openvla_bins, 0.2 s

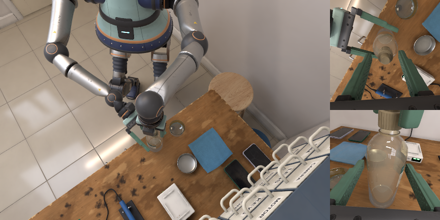R -37 117 790, 71 71 -1, -68 67 -29, 80. L -40 76 703, -1 39 92, 97 23 -9, 51. Camera 864, 1 -39 -92

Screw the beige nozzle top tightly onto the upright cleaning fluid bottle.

115 114 129 128 128 128 254 130 116 113 128 128 127 178
